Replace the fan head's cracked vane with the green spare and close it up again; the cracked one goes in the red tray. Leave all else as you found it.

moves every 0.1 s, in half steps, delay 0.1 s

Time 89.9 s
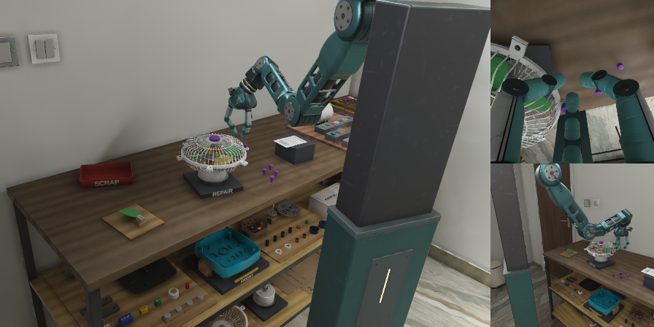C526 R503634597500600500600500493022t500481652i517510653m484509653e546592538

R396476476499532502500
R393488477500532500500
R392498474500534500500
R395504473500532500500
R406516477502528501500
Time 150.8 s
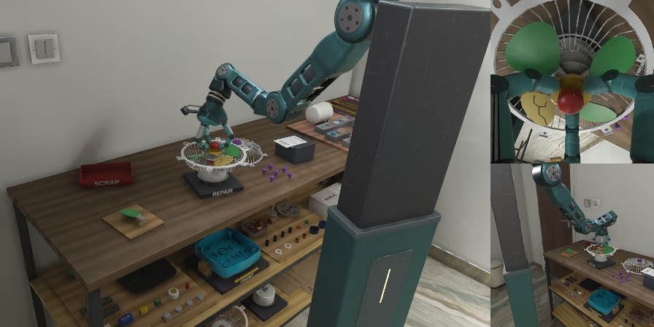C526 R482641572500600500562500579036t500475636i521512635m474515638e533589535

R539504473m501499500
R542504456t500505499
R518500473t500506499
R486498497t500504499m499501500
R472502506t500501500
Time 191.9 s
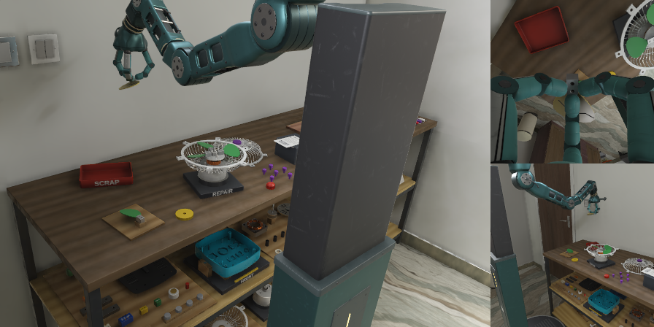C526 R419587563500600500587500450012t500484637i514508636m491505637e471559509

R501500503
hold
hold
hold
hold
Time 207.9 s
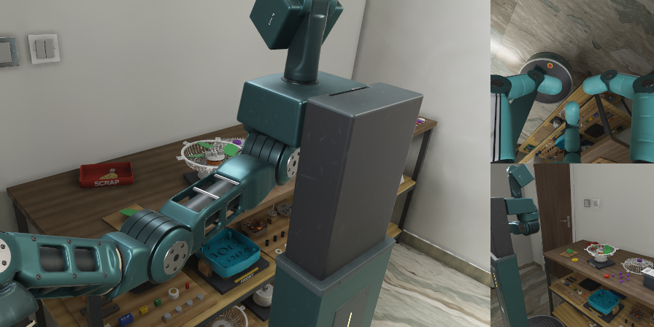C526 R452625317499600500421499562028t500478636i520511636m481511636e471596377

hold
hold
B500500499
B500500495
R500500500 B500500488
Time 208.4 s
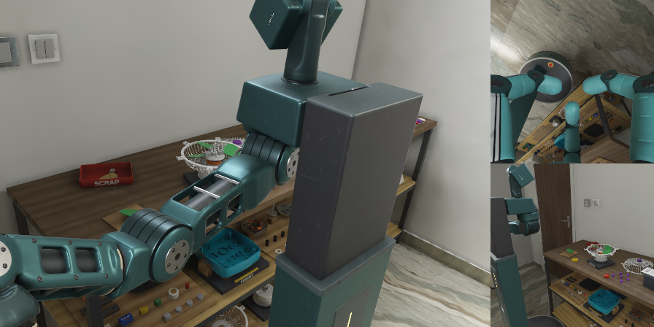C526 R452625317500600500421500561028t500478636i520511636m481511636e471596377

B500500481
B500500475
B500500470
B500500465
R499500502 B500500459
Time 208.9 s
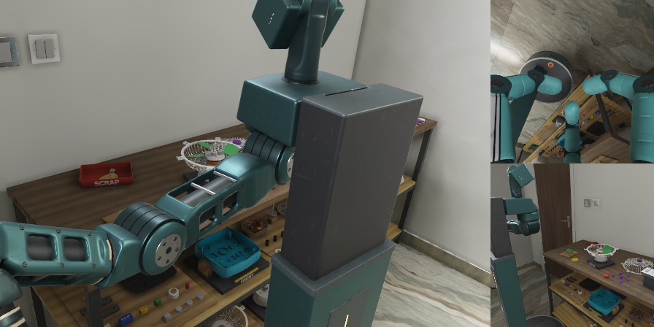C526 R444626323500600500425500567028t500478636i520511636m481511636e467596382

B500500453
B500500448
B500500444
B500500439
B500500435
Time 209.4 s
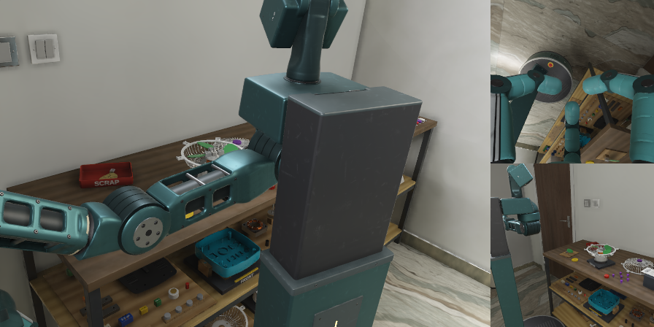C526 R425626340500600500438500579028t500478636i520511636m481511636e459596394

R499498502 B500500431
B500500427
B500500423
B500500421
B500500419
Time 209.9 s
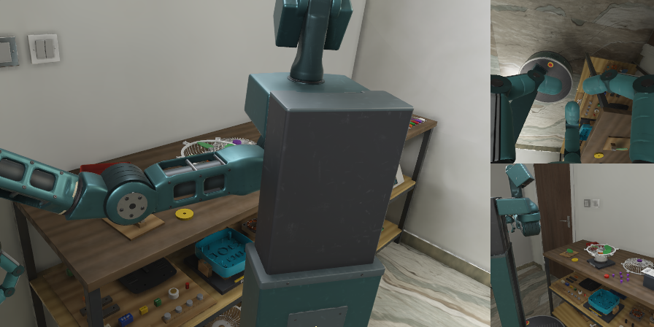C526 R405625371500600500461500592028t500478636i520511636m481511636e451595415

B500500416
B500500414
B500500413
R502500501 B500500413
B500500412
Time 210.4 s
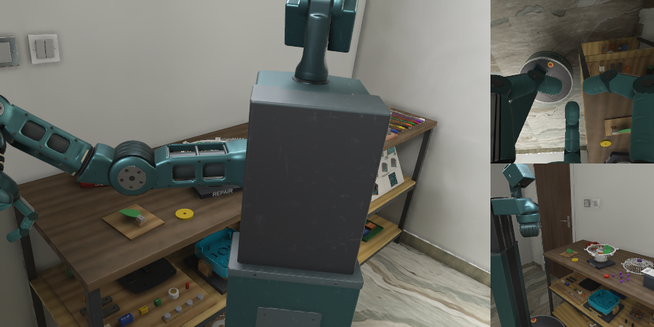C526 R392625413500600500491500600028t500478636i520511636m481511636e449595440

B500500412
B500500413
B500500414
B500500416
B500500418
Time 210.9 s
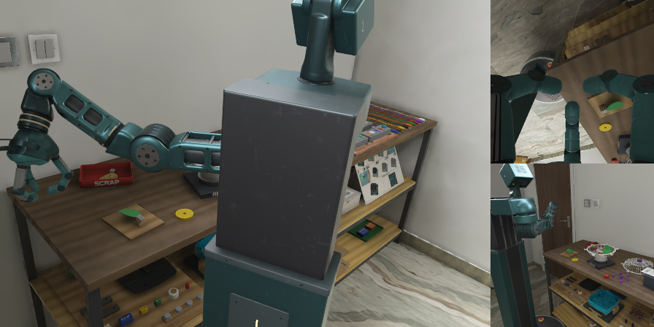C526 R393625459500600500523500597028t500478636i520511636m481511636e456596466

B500500421
B500500423
B500500426
B500500429
B500500434
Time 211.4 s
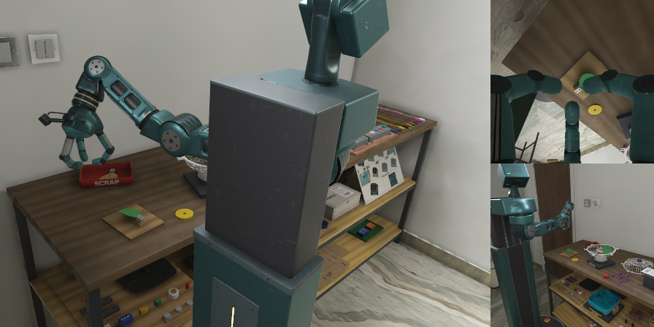C526 R406625498500600500550500586028t500478636i520511636m481511636e469596487

B500500438
B500500443
R498500499 B500500447
B500500453
B500500457
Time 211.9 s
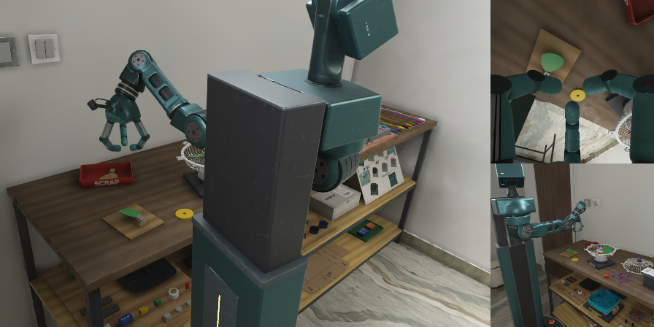C526 R424626525500600500569500573028t500478636i520511636m481511636e482596499

B500500463
B500500469
R499500497 B500500475
B500500481
B500500487
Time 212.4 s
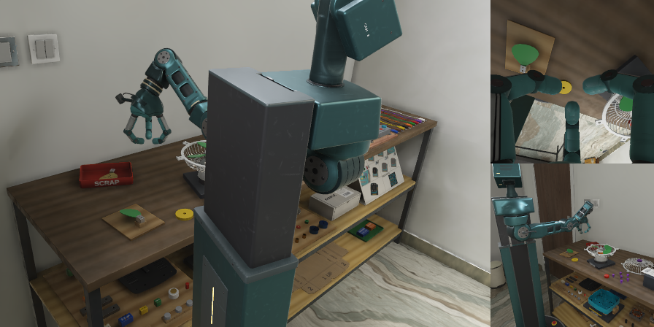C526 R437625538500600500578500563028t500478636i520511636m481511636e491596505

R498500499 B500500493
B502500501
B508500512
B516500525
R503498499 B525501539
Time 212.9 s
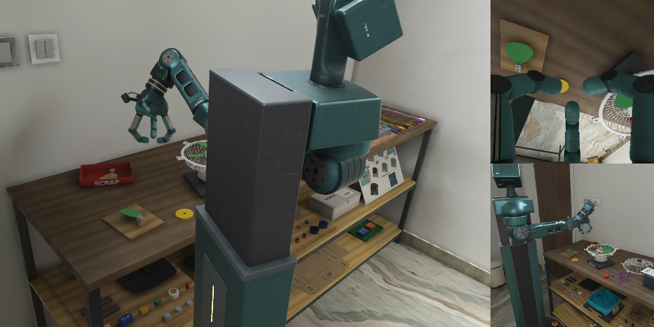C526 R439626539500600500578500562028t500478636i520511636m481511636e493596506

B533502550
B539502560
R500500500 B544503566
B548503572
B551504576
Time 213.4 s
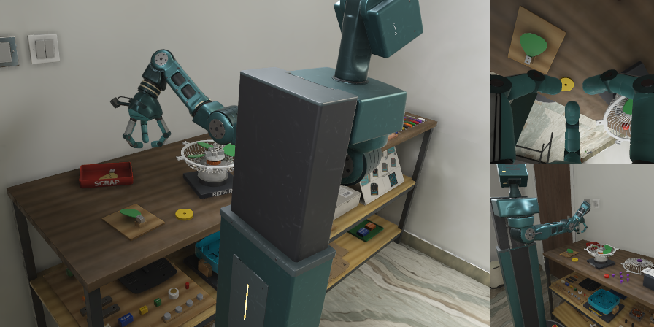C526 R436625529500600500565500576028t500478636i520511636m481511636e495596507

B551504577
B550504576
B548503571
B544503565
B539502558
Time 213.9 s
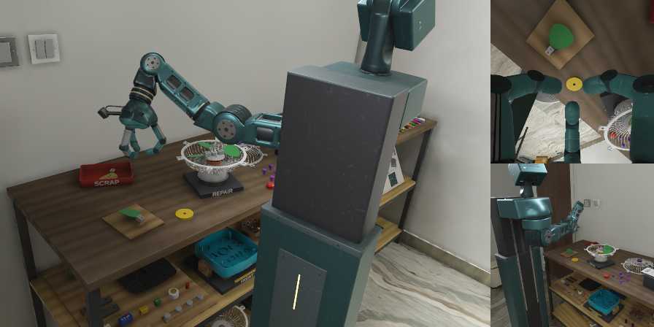C526 R435625513500600500541500591028t500478636i520511636m481511636e498596508

B533502549
R500500500 B525501537
B517501525
B508501512
R498500499
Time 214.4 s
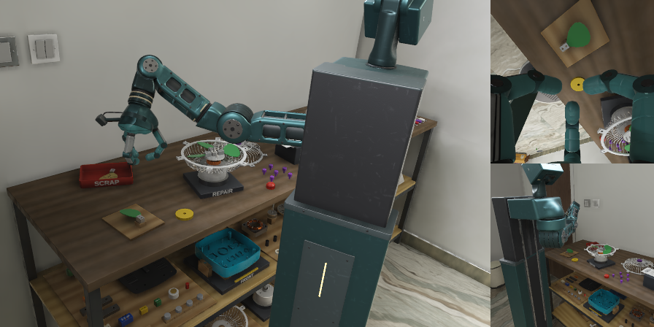C526 R437625505500600500526500597028t500478636i520511636m481511636e500596510

hold
hold
hold
hold
R503520499 B500500500
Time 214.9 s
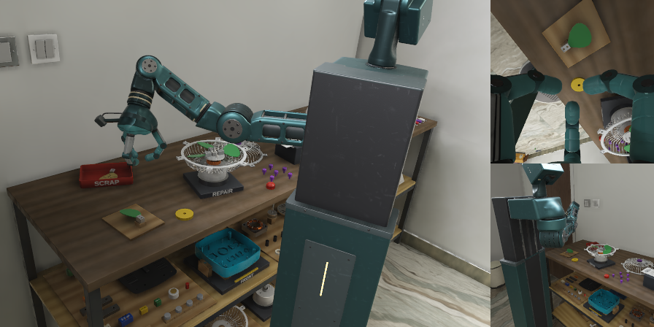C526 R437625504500600500525500597028t500478636i520511636m481511636e500596511

R502542496
R503570495500498500500
R504584497
R506594496
R506590496500498500500
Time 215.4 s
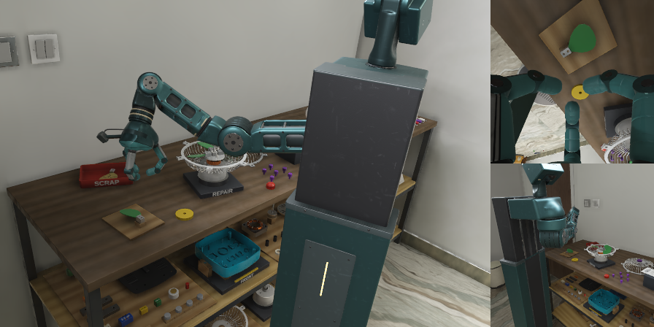C526 R437639504500600500524500597028t500478636i520511636m481511636e501607510

R505574496
R504552497
R501528498
R500510500
hold
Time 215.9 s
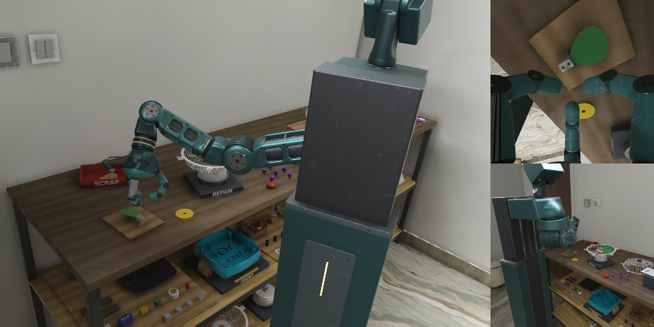C526 R438656503500600500523500597028t500478636i520511636m481511636e504618509

hold
R499506497500498500500
R496514495
R491526491500496500500
R488532489500494500500
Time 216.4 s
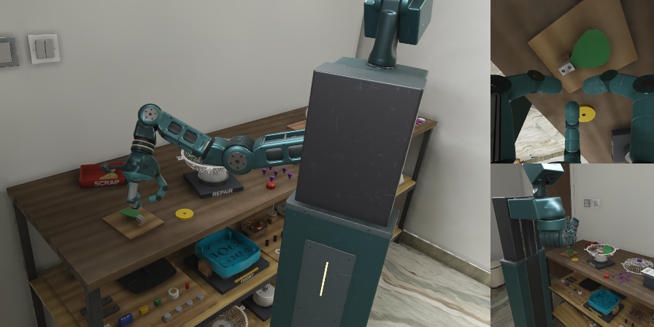C526 R438658503500600500522500597028t500478636i520511636m481511636e504618509

R491532491500494500500
R494526495
R496522498
R500518500
R502516501
